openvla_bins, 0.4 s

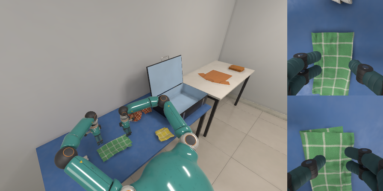R -141 304 1127, 2 82 57, 57 46 -69, 28, tips 0 -23 145, 12 22 147, -12 24 146. L -335 329 1017, 2 82 57, -59 -45 67, 40, tips 0 29 146, 12 -28 146, -12 -28 147. Base. Camera 1011, -1 -83 -56

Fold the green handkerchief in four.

138 184 133 129 135 133 30 128 137 126 128 121 126 128 122 126 128 128 128 128 128 128 80 128 128 128 128 128 128 128 128 128 128 128 128
